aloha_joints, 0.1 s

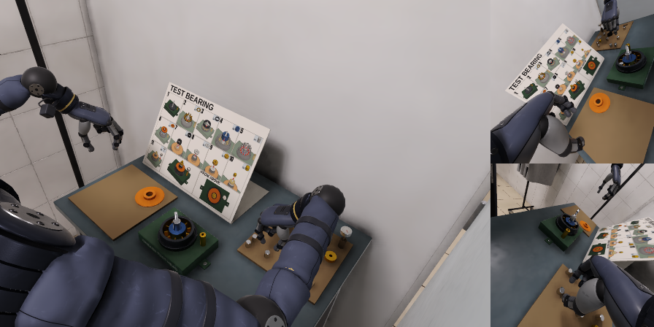R joints 36 40 -24 68 83 -92 -86, 531 -330 897, 0 0 -100, 0 100 0, 13, tips 15 27 124, 15 66 125, 7 43 74, -10 41 66, -22 39 59. L joints 32 51 -32 120 59 -74 7, 484 195 1014, 0 0 -100, -77 63 0, 47, tips 15 -16 125, 24 -78 126, 7 -78 125, -10 -40 66, -21 -39 59. Torso joints 781. Base. Camera 20 -510 1568, 70 37 -62, 51 -86 6
[0.559, 0.888, -0.561, 2.101, 1.033, -1.294, 0.129, 0.49, 0.015, -0.016, 0.125, 0.024, -0.078, 0.126, 0.007, -0.078, 0.125, -0.010, -0.040, 0.066, -0.021, -0.039, 0.059, 0.631, 0.705, -0.418, 1.182, 1.453, -1.603, -1.496, 0.13, 0.015, 0.027, 0.124, 0.015, 0.066, 0.125, 0.007, 0.043, 0.074, -0.010, 0.041, 0.066, -0.022, 0.039, 0.059, 0.781, 0.000, 0.000, 0.000]

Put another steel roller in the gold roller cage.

[0.559, 0.888, -0.561, 2.102, 1.032, -1.295, 0.130, 0.49, 0.015, -0.016, 0.125, 0.024, -0.077, 0.126, 0.007, -0.078, 0.125, -0.010, -0.041, 0.066, -0.021, -0.039, 0.059, 0.619, 0.697, -0.423, 1.166, 1.442, -1.583, -1.518, 0.13, 0.016, 0.027, 0.124, 0.015, 0.066, 0.125, 0.007, 0.044, 0.075, -0.010, 0.041, 0.065, -0.021, 0.039, 0.059, 0.781, 0.000, 0.000, 0.000]
